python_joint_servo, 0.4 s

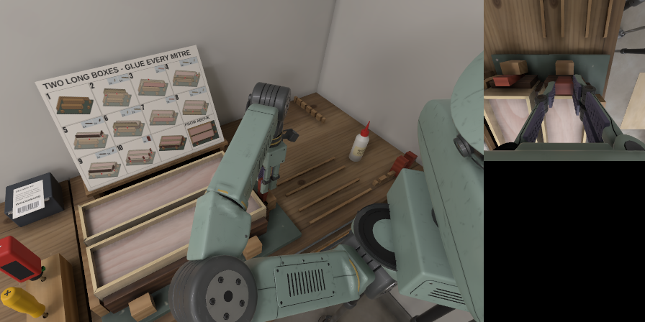R joints -41 113 59 127 53 98 40, 486 -164 142, 0 0 -100, -71 71 -1, 29. Torso joints 598. Base. Camera 414 300 693, 19 -67 -71, -96 -27 -1
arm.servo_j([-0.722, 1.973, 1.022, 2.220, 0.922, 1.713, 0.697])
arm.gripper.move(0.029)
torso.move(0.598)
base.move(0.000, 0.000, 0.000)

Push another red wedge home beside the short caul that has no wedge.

arm.servo_j([-0.725, 1.941, 1.079, 2.272, 0.977, 1.669, 0.685])
arm.gripper.move(0.015)
